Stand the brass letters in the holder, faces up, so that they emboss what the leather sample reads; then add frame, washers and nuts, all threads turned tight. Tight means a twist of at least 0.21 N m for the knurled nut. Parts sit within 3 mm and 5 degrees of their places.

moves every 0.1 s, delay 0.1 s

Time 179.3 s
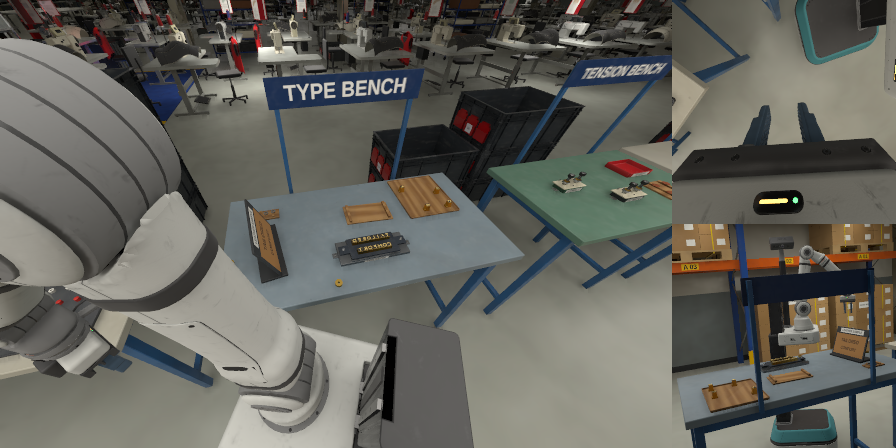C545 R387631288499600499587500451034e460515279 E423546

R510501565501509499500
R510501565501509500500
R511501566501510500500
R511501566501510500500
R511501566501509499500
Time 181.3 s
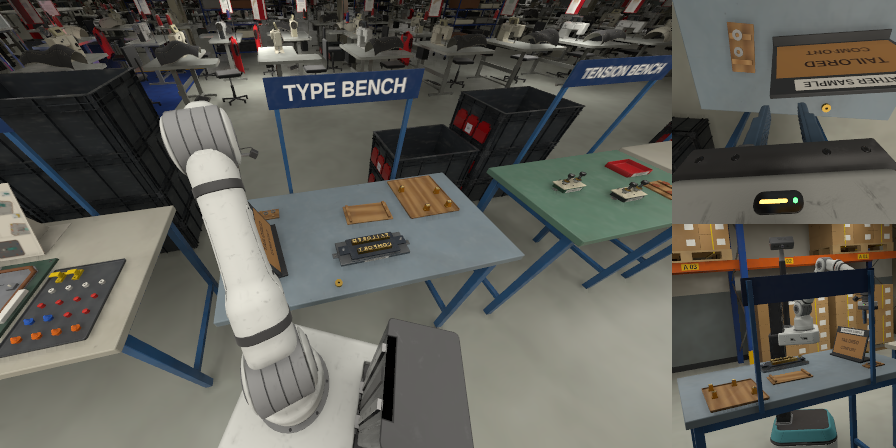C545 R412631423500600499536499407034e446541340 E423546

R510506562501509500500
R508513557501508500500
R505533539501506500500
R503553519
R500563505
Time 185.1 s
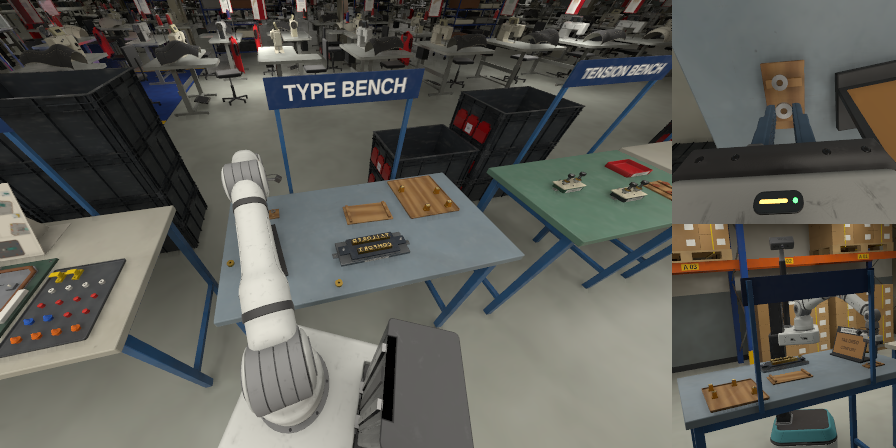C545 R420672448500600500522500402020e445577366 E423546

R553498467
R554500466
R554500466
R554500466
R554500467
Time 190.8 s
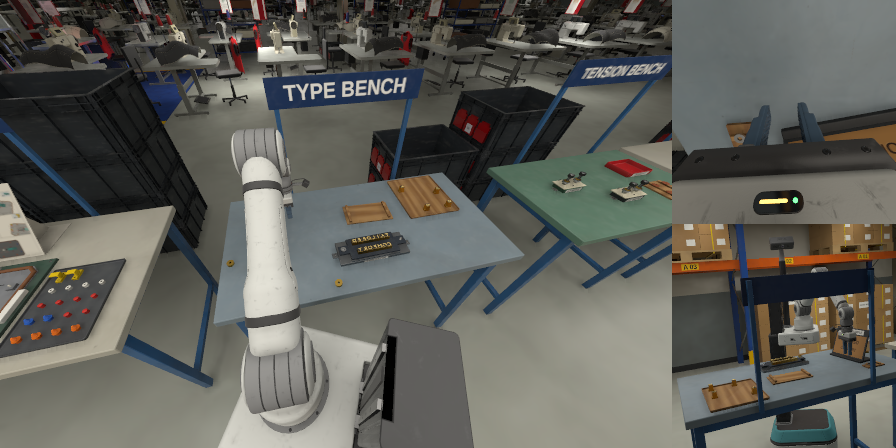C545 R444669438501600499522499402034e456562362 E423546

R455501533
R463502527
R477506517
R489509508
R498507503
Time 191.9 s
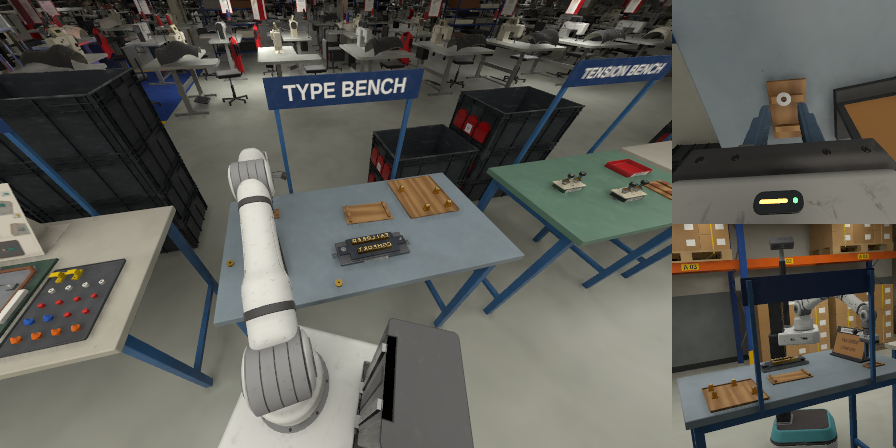C545 R425672452500600500522500402034e448579368 E423546

hold
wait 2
R500504500
R501509500
R501515500
R500517500
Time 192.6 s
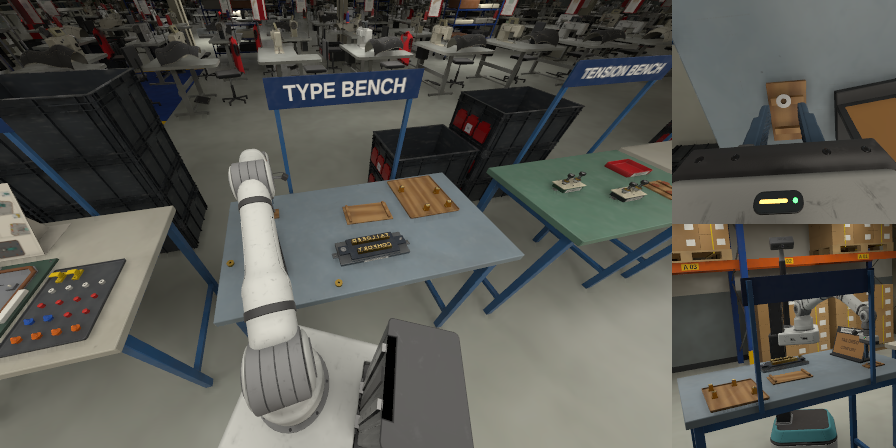C545 R425674452500600500522500402034e448580369 E423546

R500515500
R500510500
R500505501
R500503500
hold
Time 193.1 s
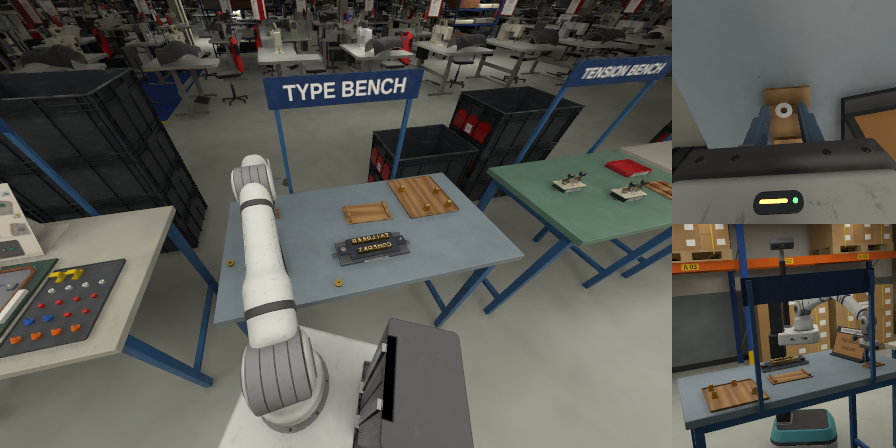C545 R426681452500600500522500402034e448584370 E423546

hold
hold
R500500500500500500466
hold
hold
hold
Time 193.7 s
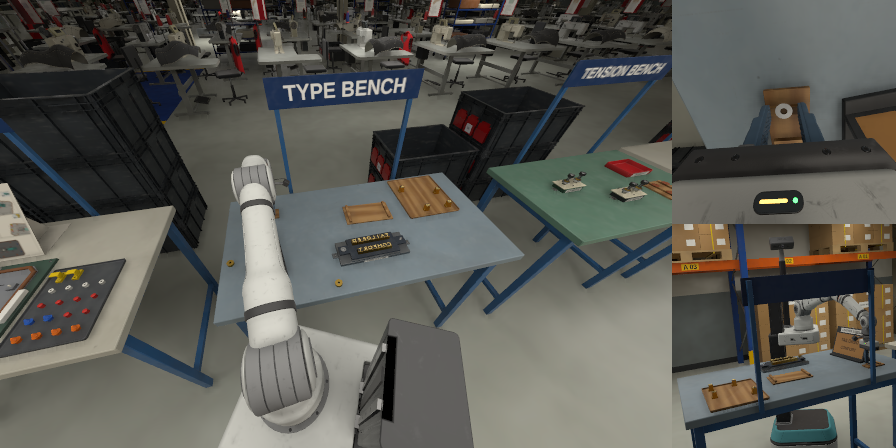C545 R426681452500600500522500402029e448584370 E423546

hold
hold
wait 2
R501492500
R503483500
R512472496
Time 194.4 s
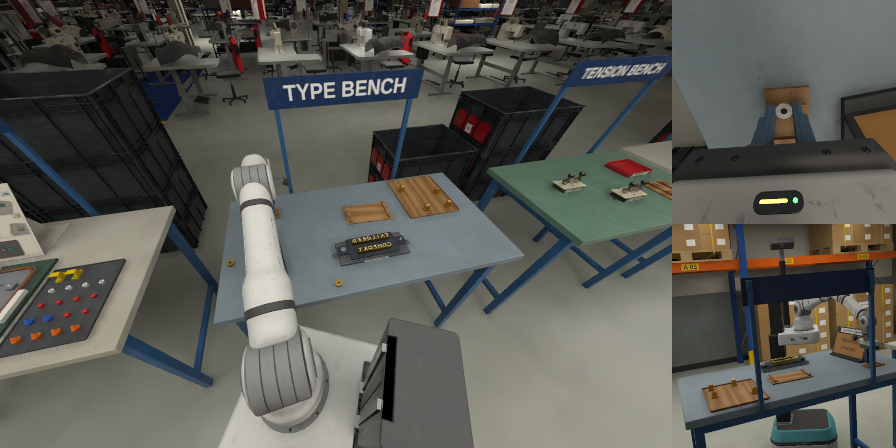C545 R426679452500600500522500402021e448583369 E423546

R525468492
R542477487
R554491483
R560500481
R560500481
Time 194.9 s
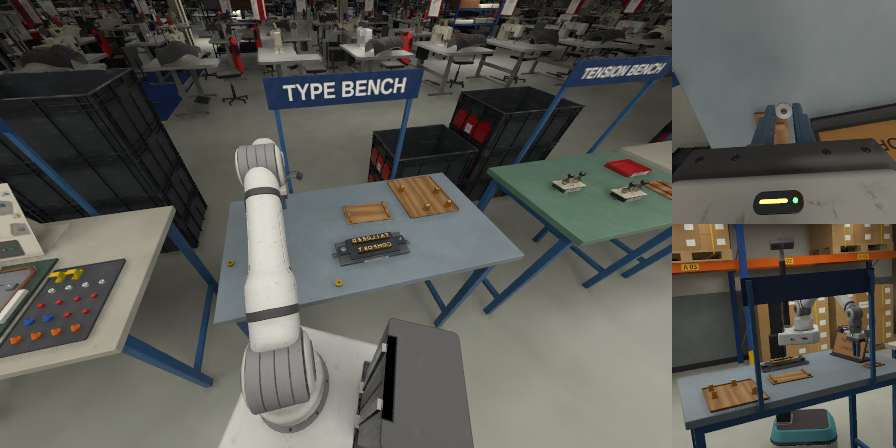C545 R445669446500600500522500402021e457568365 E423546

R560500480
R560500481
R560500481
R560500481
R560499481500500500500
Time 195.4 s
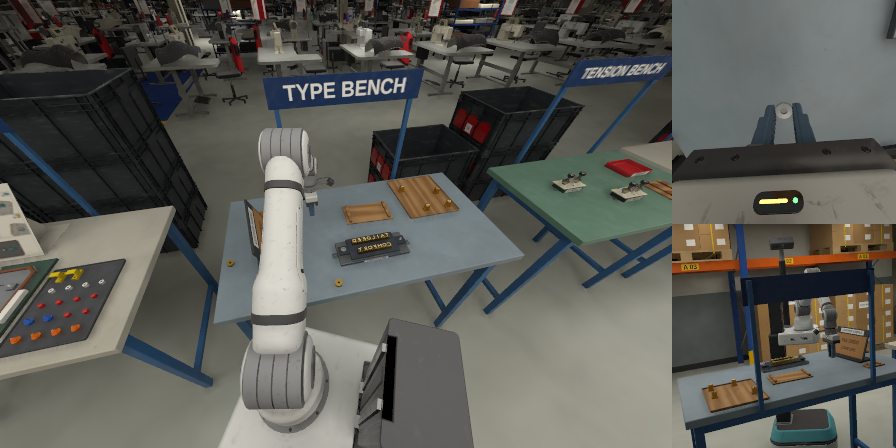C545 R476669435500600500522500402021e473557360 E423546

R560500481
R560500481
R560500481
R559499482
R559500481
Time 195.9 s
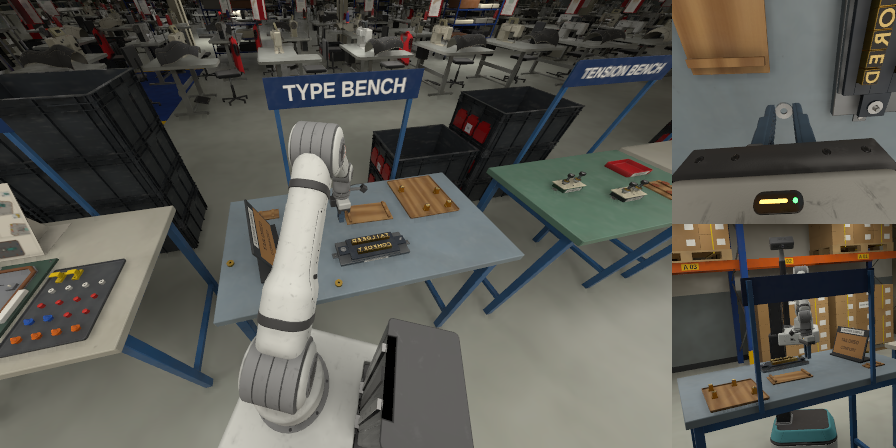C545 R508669425499600500522500402021e490552355 E423546

R560500481
R560500481
R560500481
R559500481
R559500482
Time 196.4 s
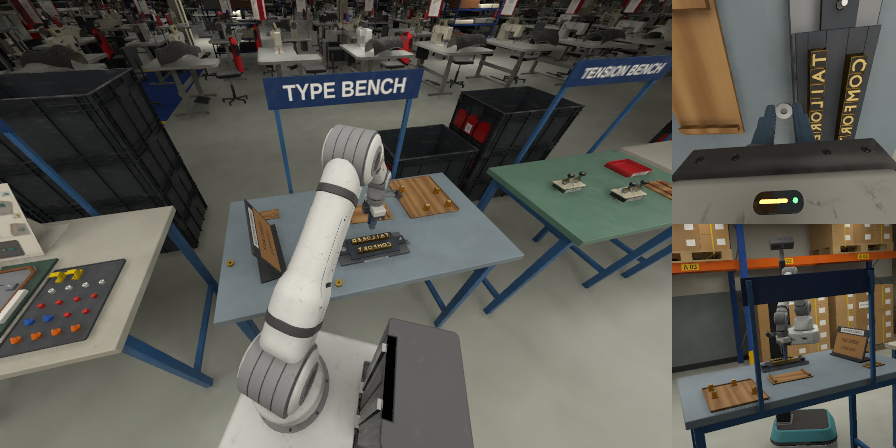C545 R543669413499600500522500402021e509552348 E423546

R558500482
R552500484
R543500487
R529501491
R516504495
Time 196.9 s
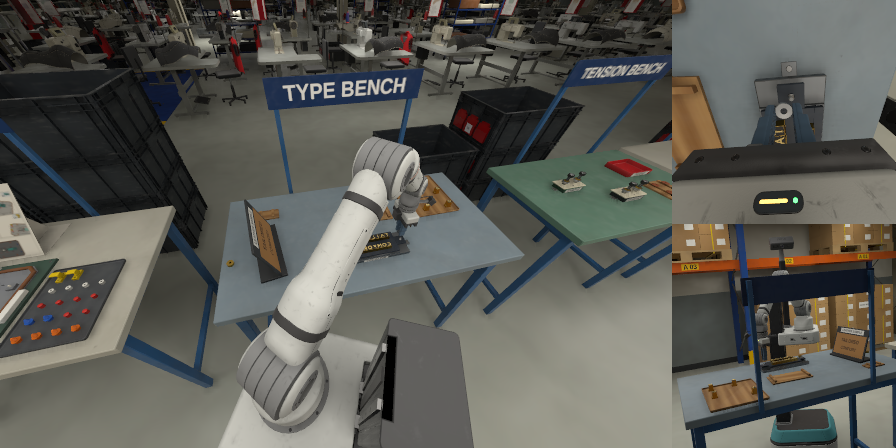C545 R567670405499600500522500402021e522557344 E423546

R506503498
hold
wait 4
R499500500
hold
R499500500
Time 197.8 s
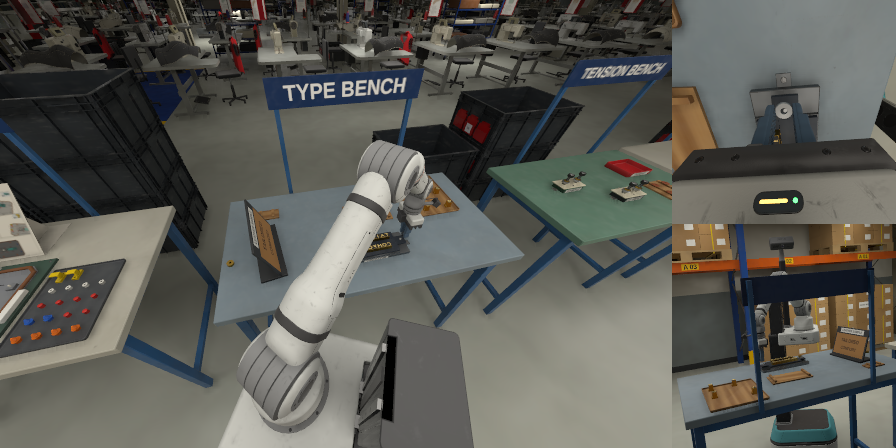C545 R569670405500600500522500402021e523557344 E423546

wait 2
R498501499
R496504498
R495506498
R495507498
R497506499
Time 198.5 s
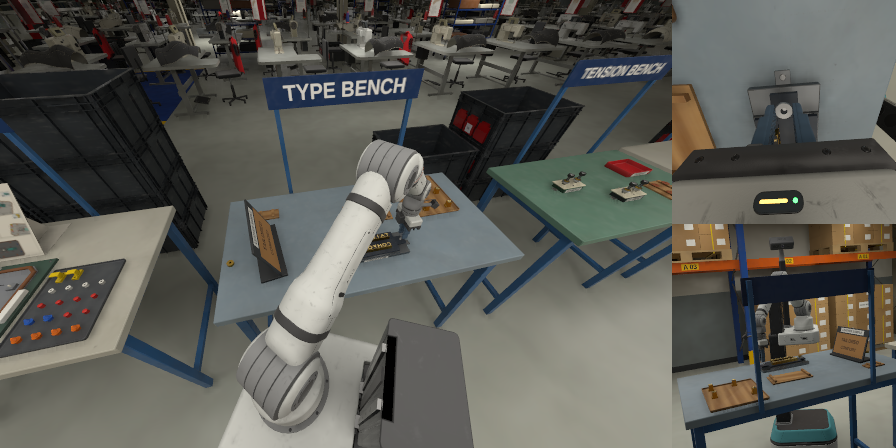C545 R567672404500600500522500402021e523557344 E423546

R498505500
R499505500
R499505500
R500505500
R500506500
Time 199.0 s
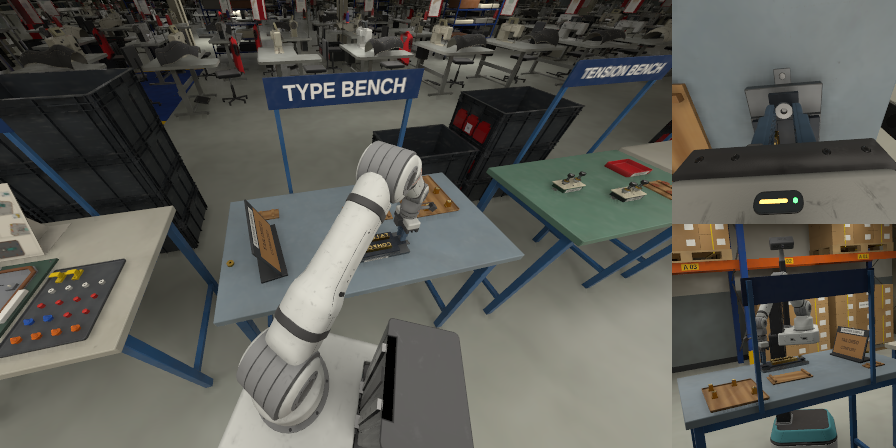C545 R566675404500600500522500402021e523558345 E423546

R500506500
R500505500
hold
hold
hold
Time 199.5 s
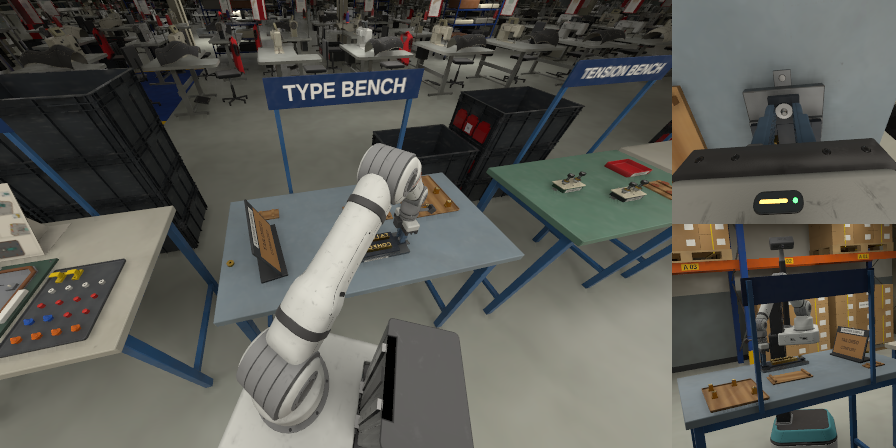C545 R566677404500600500522500402021e523560346 E423546

hold
R500501500500500500513
hold
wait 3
R500499500
hold
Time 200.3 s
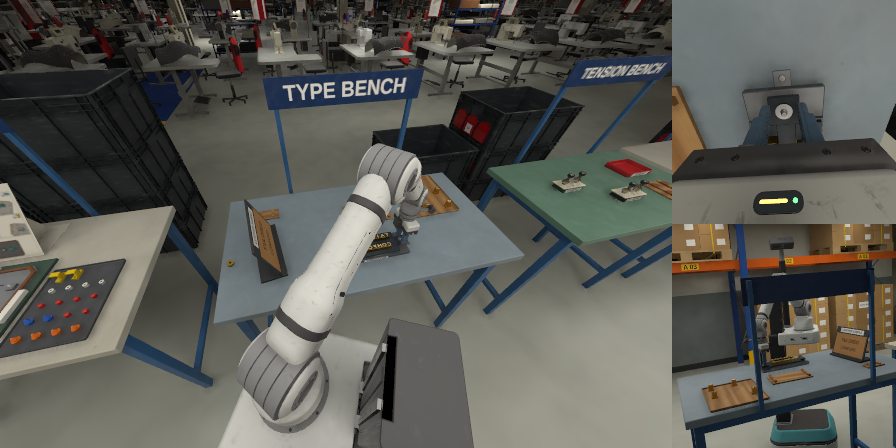C545 R566677404500600500522500402034e523560346 E423546

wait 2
R500492500
R500481500500500500506
R500464500
R499451499
R499441500
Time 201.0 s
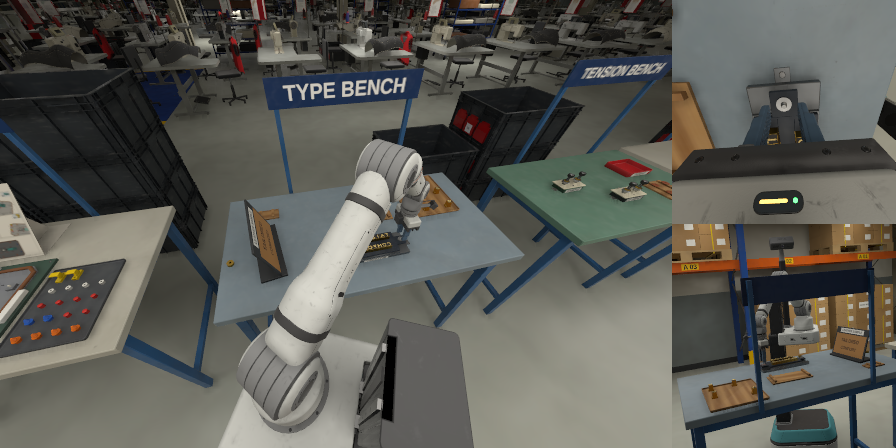C545 R566670404500600500522500402037e522556344 E423546

R499438500
R498437500500499500500
R493440499500498500500
R474457496500492500500
R453476493499485500500
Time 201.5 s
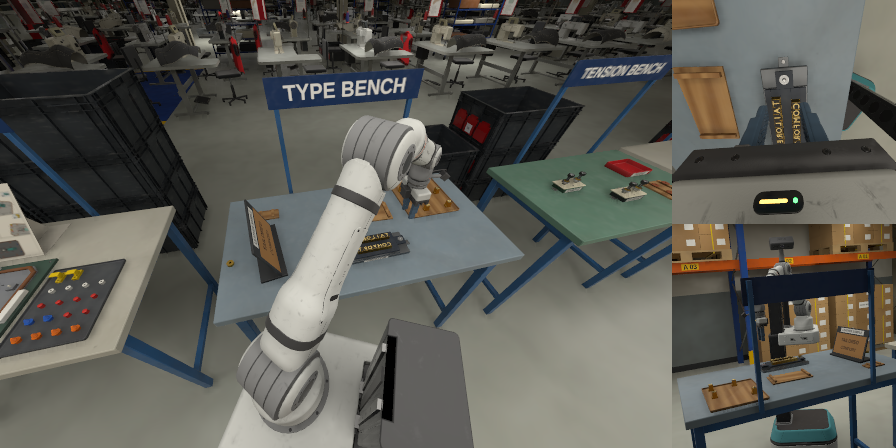C545 R564635404500600501524501403040e512539333 E423546

R440491491499481500500
R437497491500480500500
R437500490500480501500
R437500490500480501500
R437500491500480500500
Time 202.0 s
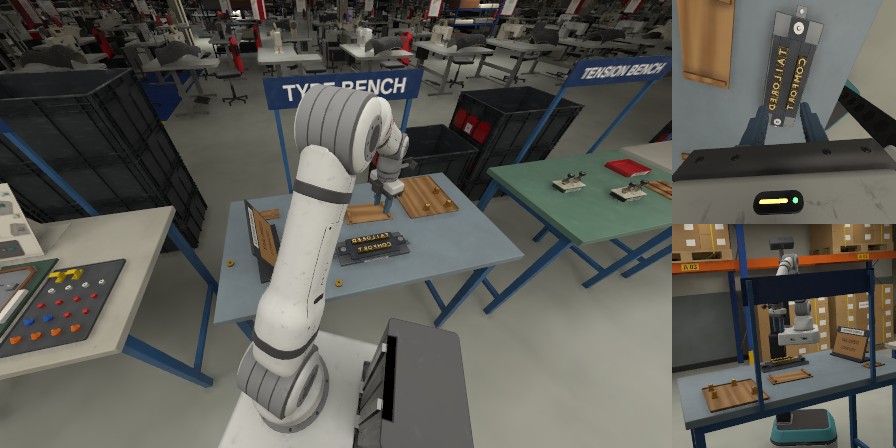C545 R536631400500600500553500415040e498530326 E423546

R437500491500480500500
R437500490499480501500
R437500490499480501500
R437499491500480501500
R437499491500480500500
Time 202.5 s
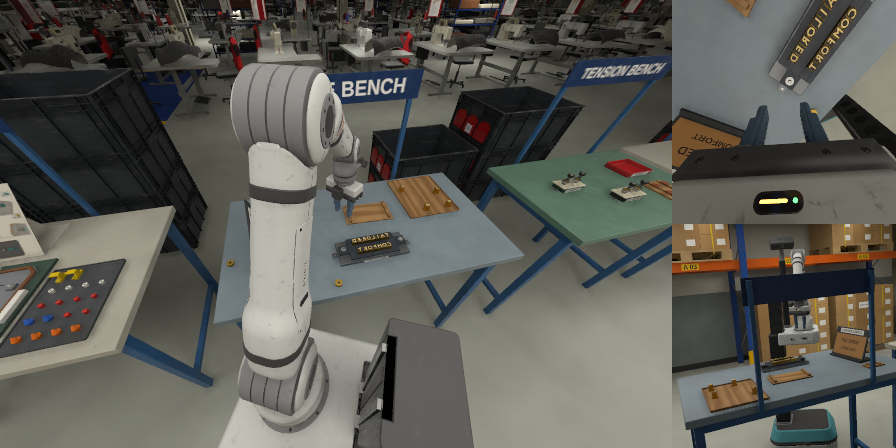C545 R503632395500600500580500440040e483523319 E423546

R437500490500480500500
R437500491500480501500
R437500491500480501500
R437500491500480501500
R437500491500480501500
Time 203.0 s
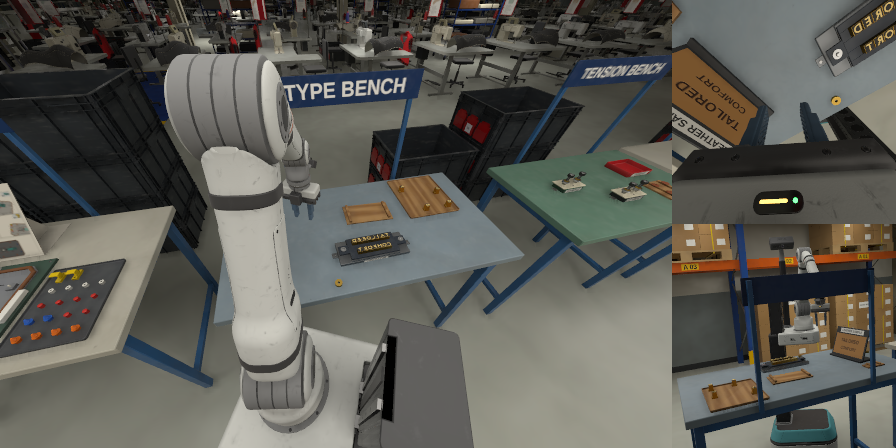C545 R466631390501600500597499477040e470520313 E423546

R437500491500480501500
R437500491500480501500
R437500492499480500500
R437500492499480500500
R436500492500480501500
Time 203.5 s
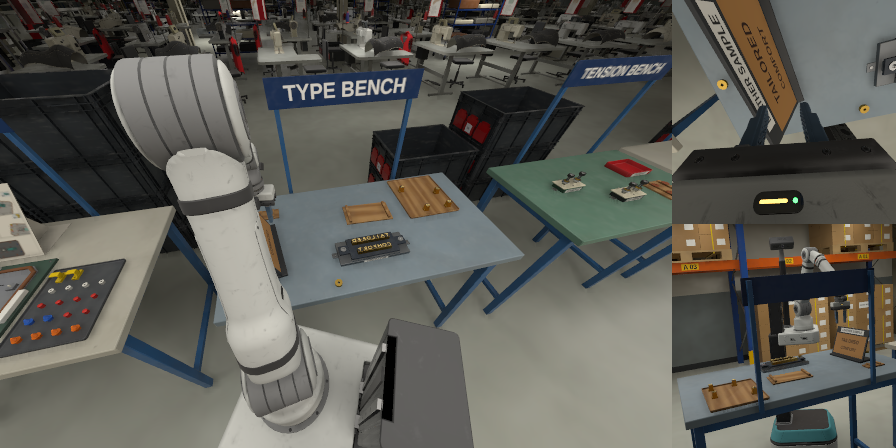C545 R433631385501600500599499513040e459521313 E423546

R436500491500480501500
R438501492500480501500
R442510493500481501500
R450522494500484501500
R469541496500491500500
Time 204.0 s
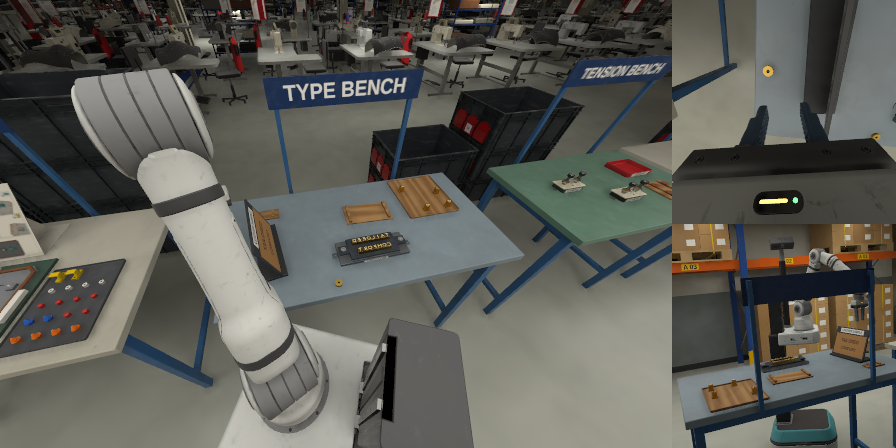C545 R404633382500600500590500545040e448525316 E423546

R488556499
R499564501500500501500
R501562501
R501555500
R500546501
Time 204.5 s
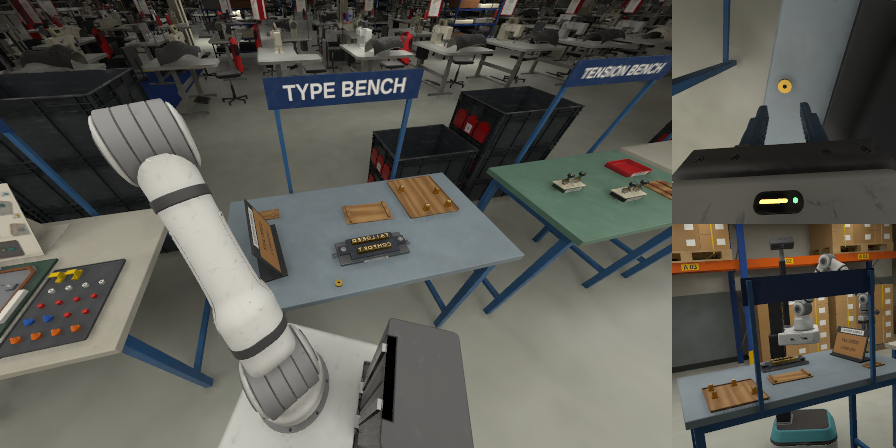C545 R396661380500600500586500552040e435536328 E423546

R500532501500500500500
R501520500
R501509500
R500502500
hold
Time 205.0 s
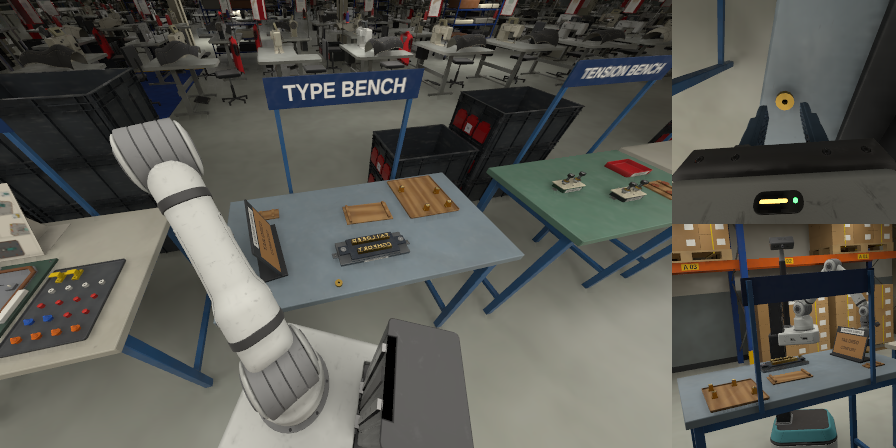C545 R396676381500600500586500552040e430544335 E423546

hold
R500504500500498500500
R501509500500496500500
R501515500500494500500
R500517500500493500500
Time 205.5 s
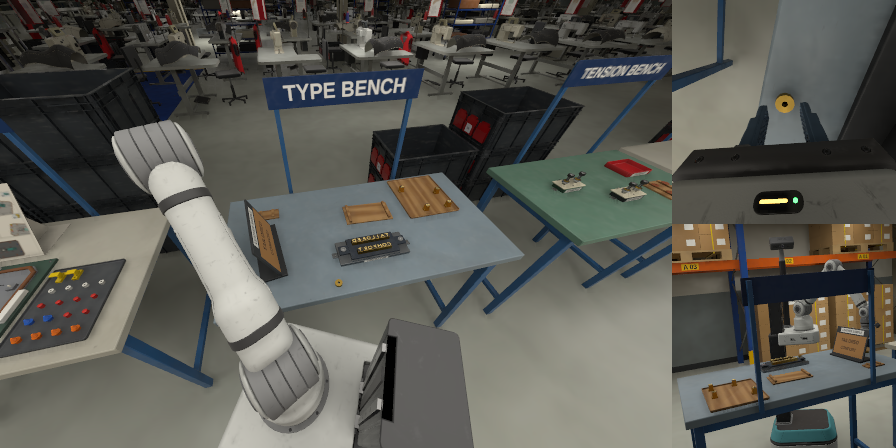C545 R396679381500600500584500555040e429545335 E423546

R500515500500494500500
R500510499500496500500
R500505500
R501503500500499500500
hold
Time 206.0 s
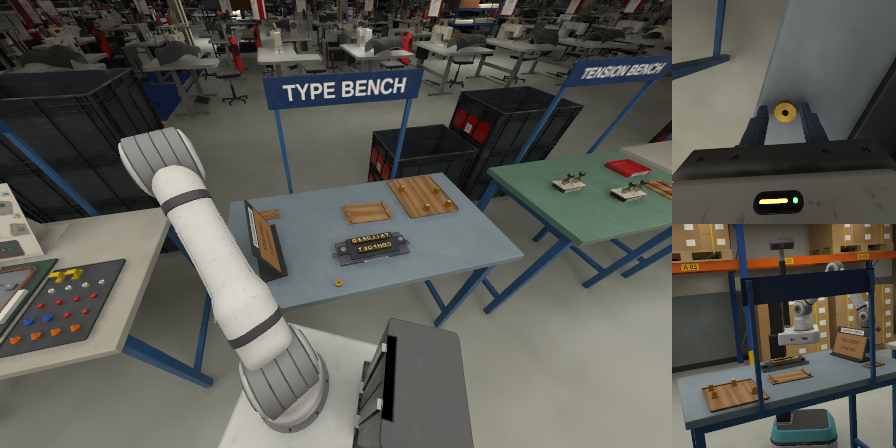C545 R396685380500600500579500561040e427549338 E423546

hold
R500500500500500500460
hold
hold
hold
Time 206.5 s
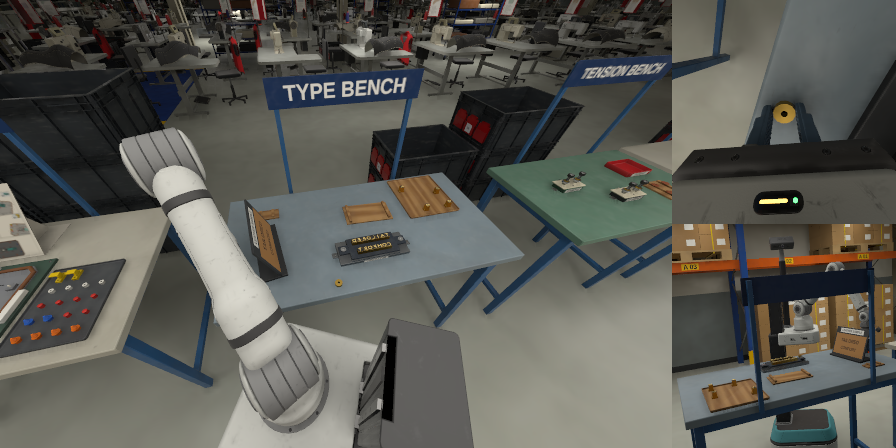C545 R396685381500600500579500562028e427549338 E423546

hold
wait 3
R500491499
R500480499
R500462500
R500448500
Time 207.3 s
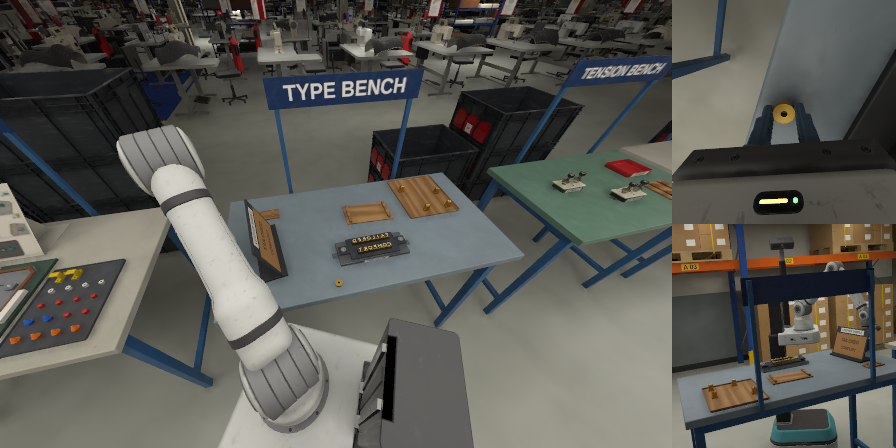C545 R396681380500600500579500562027e429547337 E423546

R500439500
R501436499
R500434500
R502436501500499500500
R515444501500493500500
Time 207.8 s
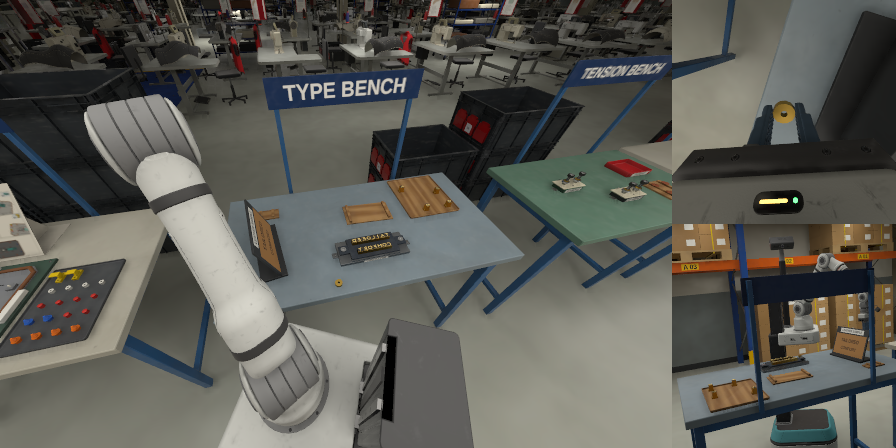C545 R396650380500600500579500562027e439531323 E423546

R531456503500486500500
R548474504499479500500
R559491505499473500500
R564500506500470499500
R566501506501470499500
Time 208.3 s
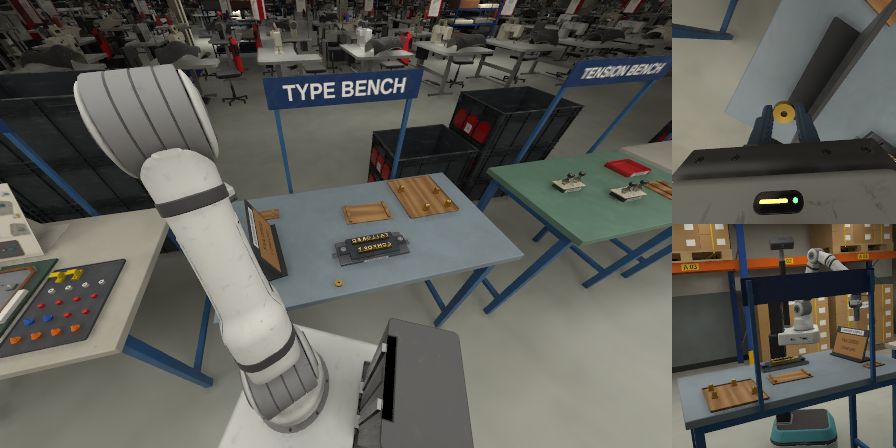C545 R414631382499600500558501582027e453522313 E423546

R566500506501470499500
R566500506500470499500
R565501506500470499500
R565501506500469499500
R566500506500469499500
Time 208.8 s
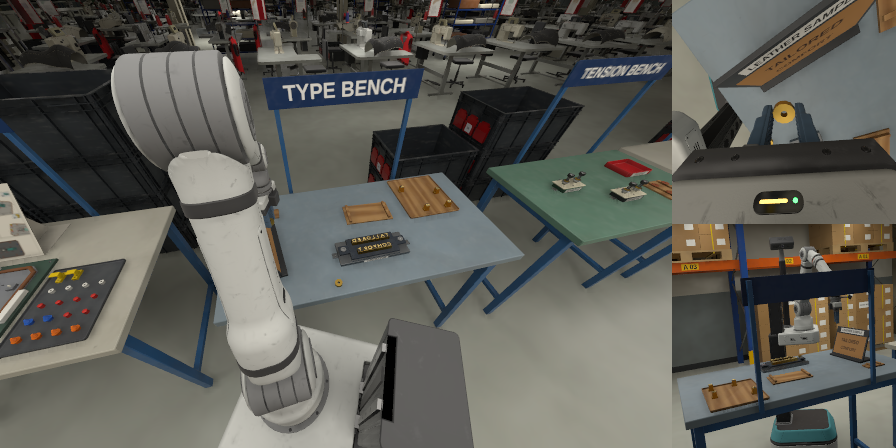C545 R452631385499600500501500600027e468519309 E423546

R566500506500470500500
R566501506500470500500
R566501506501469499500
R566501506501469499500
R563505506500471499500
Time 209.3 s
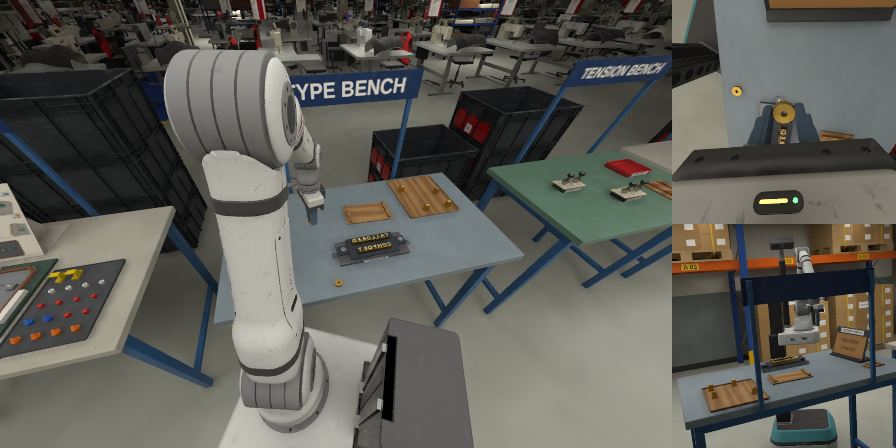C545 R483631387499600500453500588027e476519311 E423546

R549523506500478499500
R532544504500486499500
R515559503500493499500
R504563501
R500559500
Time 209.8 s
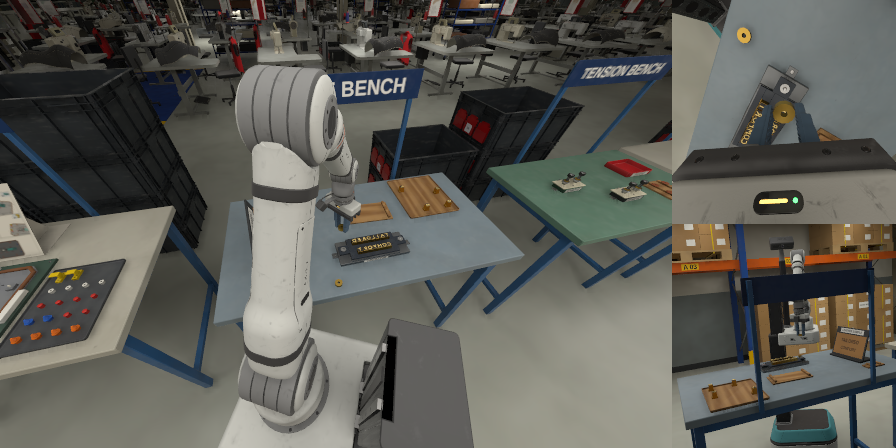C545 R505647389500600499426500567027e486525323 E423546

R499549500501500500500
R500534500
R500520500
R500509500
hold
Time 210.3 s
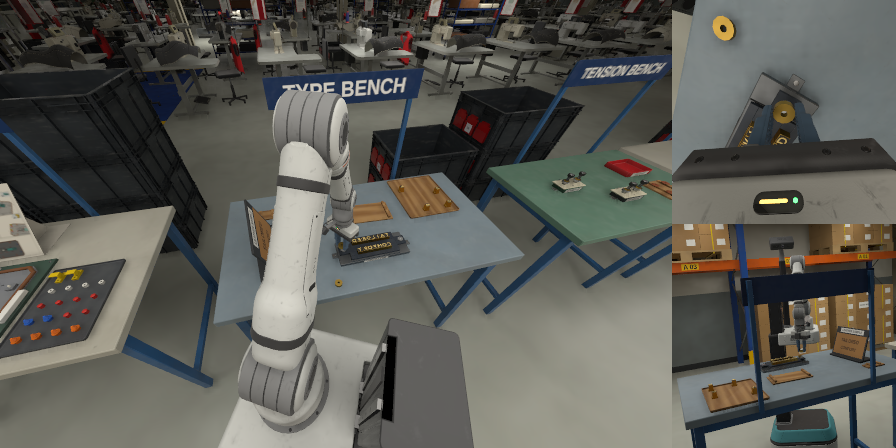C545 R505670388500600500426500567027e490535337 E423546

hold
hold
R501502502
R503504504
R504506505
R503507505
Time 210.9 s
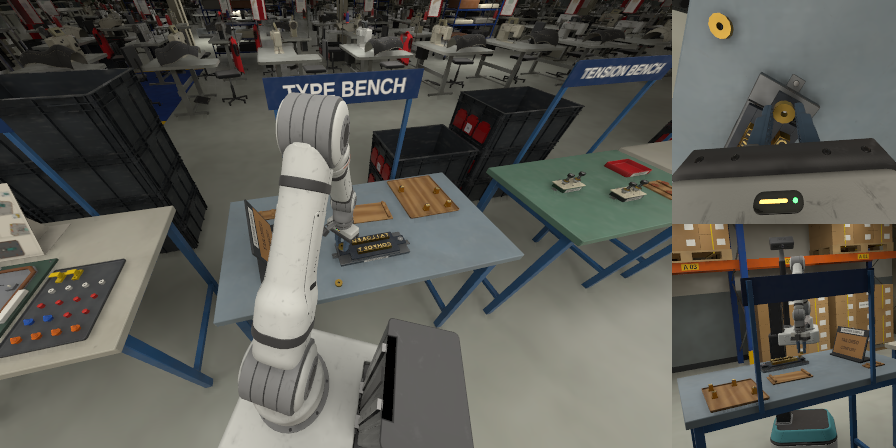C545 R506671389500600500426500567027e491536338 E423546

R502507503
R501505502
R501504501
R500503500
R500502500
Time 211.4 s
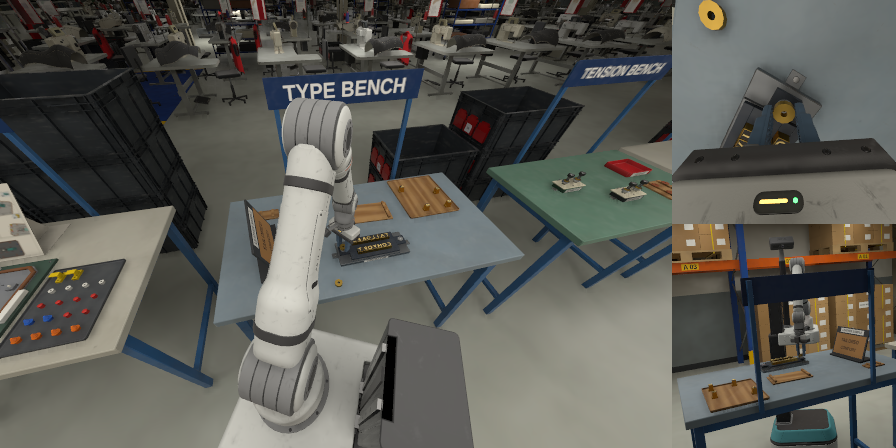C545 R507674391500600500426500567027e492538341 E423546

R500502500500504500500
R500501500500525500500
R500501500500548500500
R500501500500559500500
R500501500500562500500
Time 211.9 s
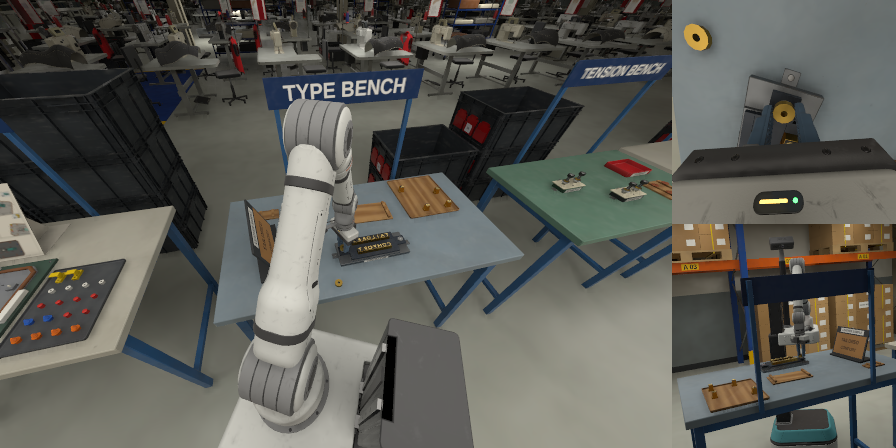C545 R507675391500600500453500588027e492539341 E423546

R500501499500563500500
R500501499500563500500
R500501499500563500500
R500501499500562500500
R500501499500562500500
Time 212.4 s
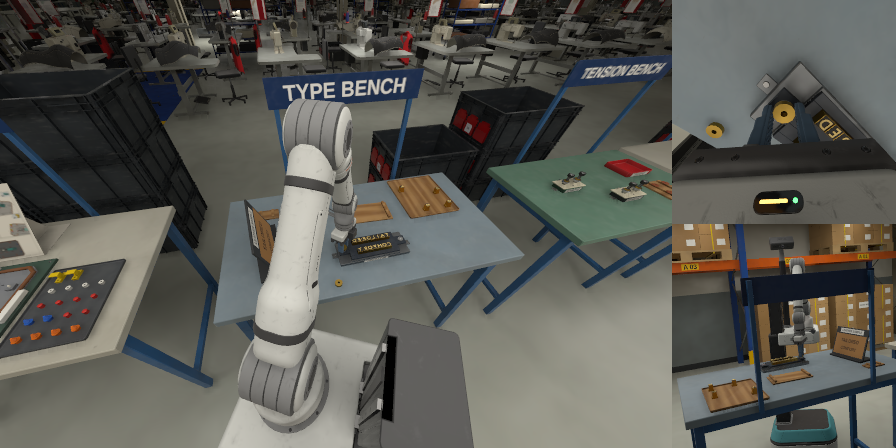C545 R507675391500600500567500574027e492538341 E423546

R500501499500563500500
R500501499500563500500
R500501499500563500500
R500501499500563501500
R500501499500563501500
